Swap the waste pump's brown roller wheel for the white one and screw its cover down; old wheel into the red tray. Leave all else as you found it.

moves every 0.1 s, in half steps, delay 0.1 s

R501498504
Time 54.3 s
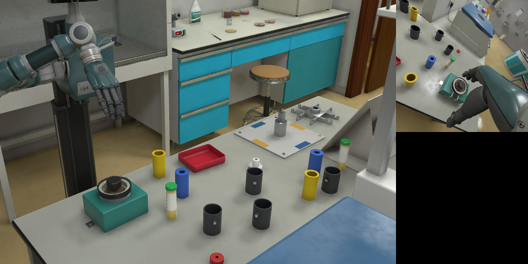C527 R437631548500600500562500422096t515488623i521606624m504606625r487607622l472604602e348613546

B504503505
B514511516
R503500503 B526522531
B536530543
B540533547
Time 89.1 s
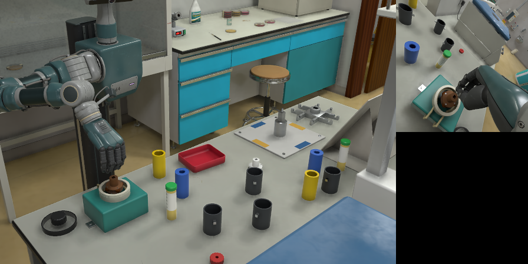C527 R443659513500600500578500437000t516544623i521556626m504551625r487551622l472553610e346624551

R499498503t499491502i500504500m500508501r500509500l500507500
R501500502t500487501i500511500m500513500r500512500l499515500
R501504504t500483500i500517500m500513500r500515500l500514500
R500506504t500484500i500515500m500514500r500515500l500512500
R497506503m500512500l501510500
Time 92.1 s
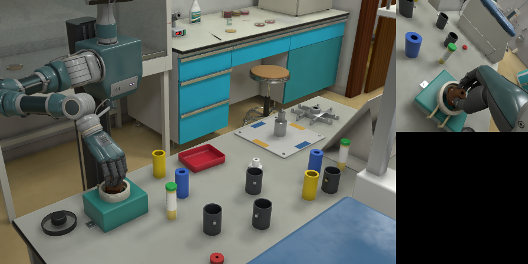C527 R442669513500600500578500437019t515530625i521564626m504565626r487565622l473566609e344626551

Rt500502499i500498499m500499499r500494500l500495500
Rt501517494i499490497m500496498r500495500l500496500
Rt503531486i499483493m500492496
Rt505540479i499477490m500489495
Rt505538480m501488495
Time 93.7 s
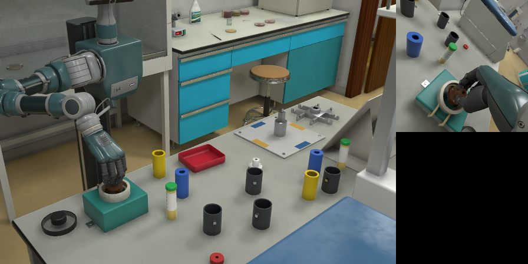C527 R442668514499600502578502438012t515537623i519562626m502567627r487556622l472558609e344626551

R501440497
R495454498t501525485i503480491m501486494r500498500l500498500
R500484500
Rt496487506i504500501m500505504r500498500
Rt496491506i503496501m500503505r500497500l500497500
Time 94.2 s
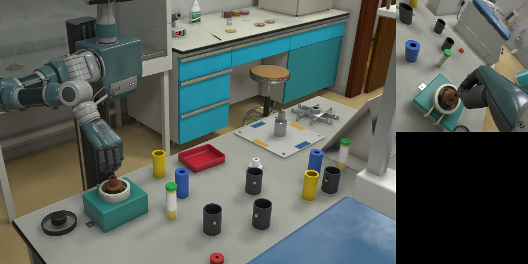C527 R442659513500600500578500437000t519551619i518558625m504551621r487554622l472556609e345625551

Ri502495500
Rt499496502i501497500m500502501r500503500l500501500
R499500503502500499500t500489500i500507499m500508499r500511500l500509500
R500502500504500499500t500484500i500513500m500513500r500517500l500513500
R499504498506500498500t500481500i500517500m500516500r500518500l500516501
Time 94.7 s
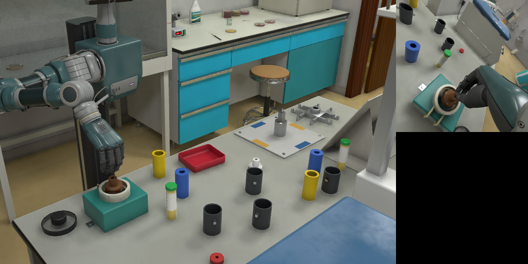C527 R442659513501600501578500437007t515537624i521558625m504559625r487559622l472559609e345625551

R499504498506500500500t500485500i500514500m500514500r500513500l500512501
R497504499506500500500r500508500l500511500
R499502498506500498500
R499504498507500497500
R500504500507500497500
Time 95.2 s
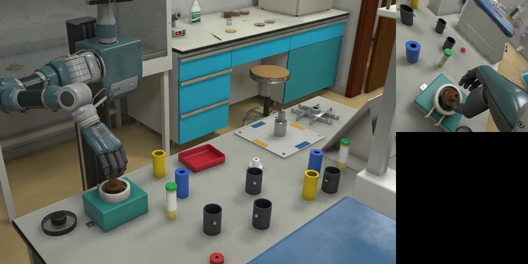C527 R442661512502600507578503437041t515519624i521575625m504576625r487576622l472577609e345625551

R498504501506500500500
R497504499506500500500
R499504498506500498500
R499504498506500498500
hold
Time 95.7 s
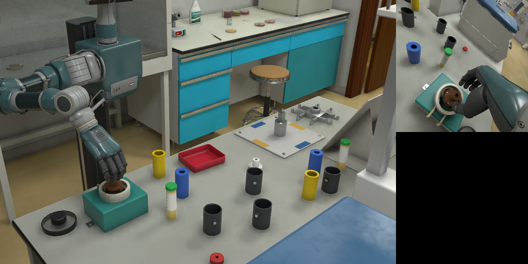C527 R442662511503599513578506438042t515519624i521575625m504576625r487576622l472578609e346625550

hold
R500498504500500500500
hold
Rt500502500i500499500r500499500l500499500
R501506504t500506500i500495500m500496500r500495500l500495500
R500516506
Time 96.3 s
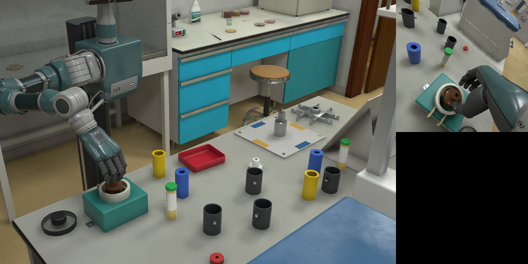C527 R442663511504599514578506438038t515521624i521573625m504575625r487574622l472576609e346625550

R500524506t500505500i500495500m500496500r500495500l500495500
R500526506t500504500i500495500m500496500r500495500l500495500
R500522506t500504500i500495500m500496500r500495500l500495500
R500518506t500504500i500495500m500496500r500495500l501495500
R500510504t500504500i500495500m500496500r500495500l501494500
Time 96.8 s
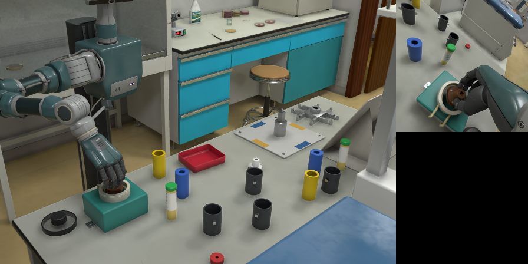C527 R442669512504599514578506438024t515528624i521565625m504568625r487566622l472568609e345626551

Rt500504500i500495500m500496500r500495500l500495500
Rt500499500i500499500m500496500r500495500l500495500
Rt500499500m500496501r500494500l500495500
Ri500500499m500496500r500494500l500495500
Rt500504499i500497499m500500499r500498500l500499500
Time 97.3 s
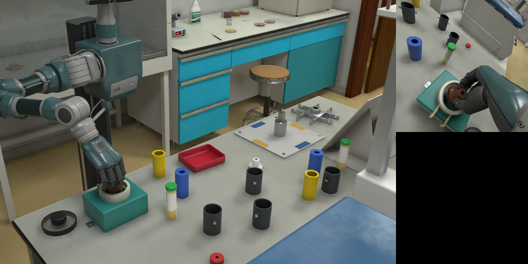C527 R442670512504599514578506438020t515528625i521564625m504563626r487557622l472559609e345626551

Rt501512497i500493498m500499498
Rt501518494i499490497m500497498
Rt501517495m500496499
R501498504494500502500t502519494i499488496m500495498
R501498508488500503500m500494498
R502498510484502504500
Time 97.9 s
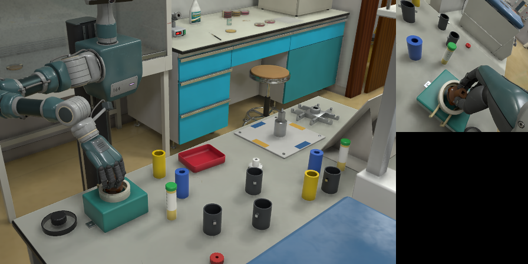C527 R442670512502599510578505438016t515532624i521563625m504563625r487557622l472560609e345626551

R502498510484502504500i499487496
R502496510486500503500
R501492508490500502500
R500488506t503520493i500486496
R500484506t503523492i499484495m501492497
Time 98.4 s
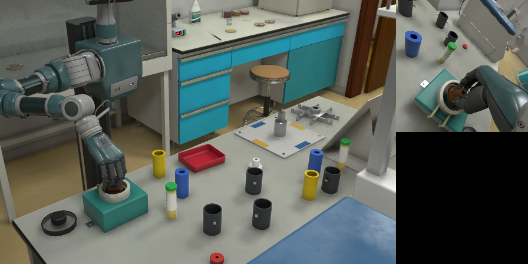C527 R442669513500600500577500437016t515532624i521563626m504564625r487558622l472560609e344626552

R502478506t503526490i499482493m501491496
R502470506m501490496
R501470504497500499500i499481493
R501470504t503527488i499483493m500492496
hold
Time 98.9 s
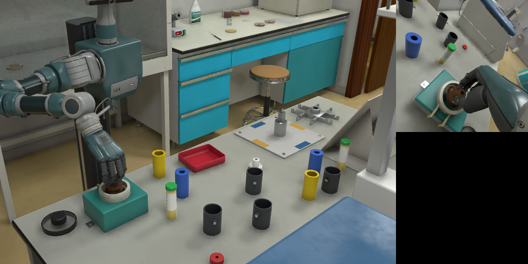C527 R442668513500600501577501437015t516534624i521562625m504565626r487558622l472560609e344626552

Rt503528488i499482494m501489496l500499500
Rt502524490i499484495m501489496r500498500l500498500
R501490502t501511496i499493498m500495498r500499500l500499500
R501498502t499500500i499501500m500500499r500501500l500501500
R499504503t500499500m500502500r500503500l500503500
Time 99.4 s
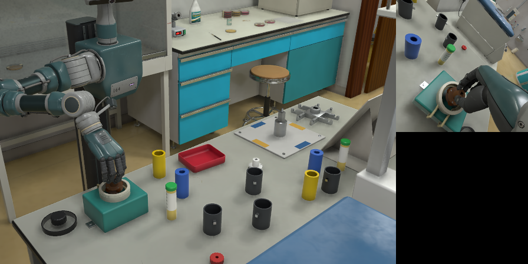C527 R442667513501600500577499437016t516533624i521561626m503566627r487557622l472559609e344626552

R498508501t500499500i500502500m500502500r500503500l500504500
R499514498t500499499i500502499m500503500r500503500l500504500
R499518498t500497499i500504499m500504499r500504500l500504500
R500514500t499492500i500508499m500504499r500510500l500509500
R499506503t499491500i500506500m501501499r500510500l500509500
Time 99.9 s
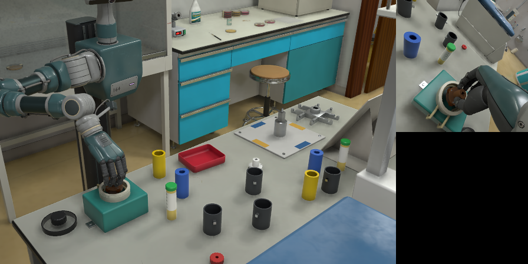C527 R442669512500600500577500436026t516528624i521567625m503571626r487564622l472566609e344626551

Rt499494501l500506500
Rt499499501i500500501
Ri500501501m500499500r500498500l500499500
Rt500506500i500496500m500495500r500494500l500495500
Rt500507500i500494500m500495500
Rt500506500i500494500m500495500r500494500l500495500
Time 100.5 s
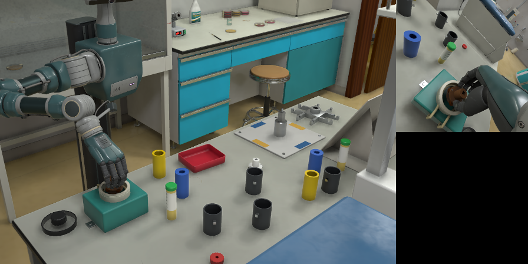C527 R442670512500600500577500436027t515526625i521568626m504568625r487567622l472569609e344626551

Rt500505500i500494500m500495500r500494500l500494500
Rt500500499i500494500m500495500r500494500l500494500
Ri500496500m500499500r500494500l500494500
Rt501506499i500497499m500499499r500497500
Rt501513497i500496498m500498498
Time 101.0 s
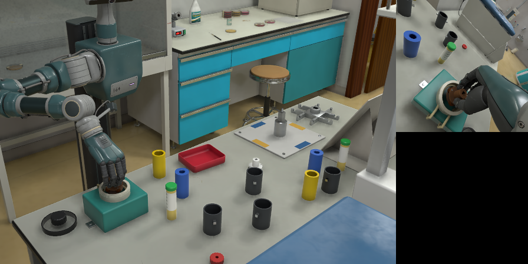C527 R442670512500600500577500437020t515528624i521562626m504563626r487558622l472560610e344626551

Rt501513497
Rt501510497i499495498m500497499
R501498504
Rt500509498
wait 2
R500498506
hold
R501500508
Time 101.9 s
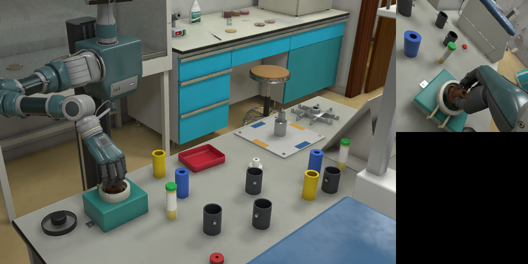C527 R442670513500600500577500436017t514531624i521563625m504564625r487557622l472559609e344626551

R500500511
hold
Rt502510497i500493498m501496498
Rt502511497i500492498m501495499
Rt502512497
Rt502513496i500491497
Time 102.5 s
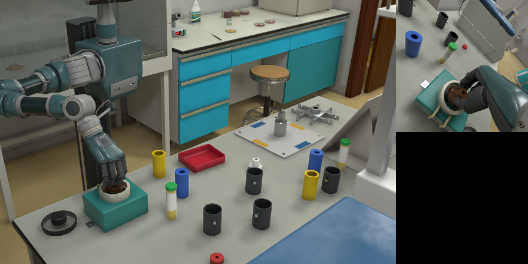C527 R442670513500600499577500436016t515532624i521562625m504564625r487557622l472559609e344626552

Rt503524491i499486495m500491497
Rt505535483i499479492m500488495
R500498506t505536483m500487495
R500496504t504532485i498481492
R500490504t505534484i497480492
R500486504t505534483m502486494
R499482503
